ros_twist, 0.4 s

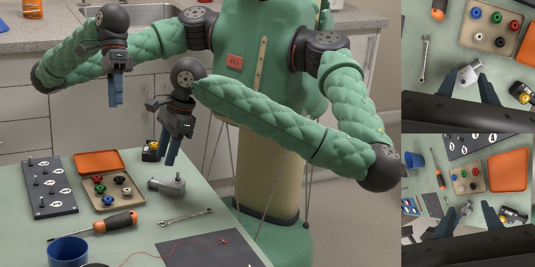R 731 -74 198, 37 33 -87, -50 -72 -49, 50. L 750 96 102, 22 -13 -97, -53 -85 0, 41. Camera 1755 793 747, -78 -46 -43, -53 85 4

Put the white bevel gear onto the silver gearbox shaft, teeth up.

right_twist: {linear: {x: 0.000, y: 0.000, z: 0.000}, angular: {x: 0.00, y: 0.00, z: 0.00}}
right_gripper: {position: 0.050}
left_twist: {linear: {x: 0.047, y: -0.044, z: -0.011}, angular: {x: 0.00, y: 0.00, z: 0.44}}
left_gripper: {position: 0.041}
